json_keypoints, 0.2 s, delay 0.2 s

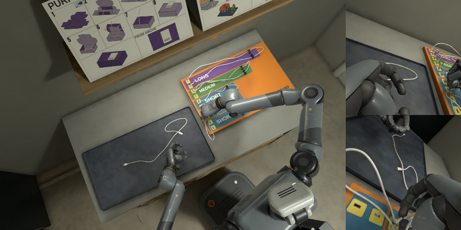R 551 -141 42, 7 5 -100, 41 91 7, 0, tips 16 34 107, 24 50 109, 6 45 63, -14 42 56. L 485 79 84, -12 -84 -53, -98 2 19, 10, tips 17 -28 107, 26 -64 109, 6 -44 75, -13 -40 67. Base. Camera 286 218 1508, 25 -14 -96, -63 -77 -5
{"right": {"points": [542.6, -146.6, 161.3, 546.5, -149.8, 41.0, 554.7, -131.6, 42.4], "thumb": [16.2, 33.8, 107.4], "index": [24.1, 49.7, 109.2], "middle": [5.6, 45.1, 62.9], "ring": [-13.5, 42.3, 56.4]}, "left": {"points": [499.1, 179.6, 147.5, 470.2, 78.9, 87.0, 499.2, 78.3, 81.4], "thumb": [17.3, -28.2, 107.4], "index": [25.6, -64.5, 108.6], "middle": [5.6, -44.0, 74.9], "ring": [-13.1, -40.3, 66.6]}, "base": [0.0, 0.0, 0.000]}

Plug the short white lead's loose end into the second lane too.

{"right": {"points": [541.0, -146.8, 156.0, 544.3, -150.1, 35.6, 552.5, -131.9, 37.0], "thumb": [20.3, 51.4, 98.3], "index": [23.1, 33.6, 96.2], "middle": [5.6, 45.1, 62.8], "ring": [-13.3, 41.5, 57.4]}, "left": {"points": [499.9, 179.2, 146.8, 470.7, 78.6, 86.4, 500.2, 78.0, 80.6], "thumb": [17.2, -28.1, 107.4], "index": [25.9, -64.8, 108.6], "middle": [5.6, -44.1, 74.3], "ring": [-13.3, -40.3, 66.3]}}
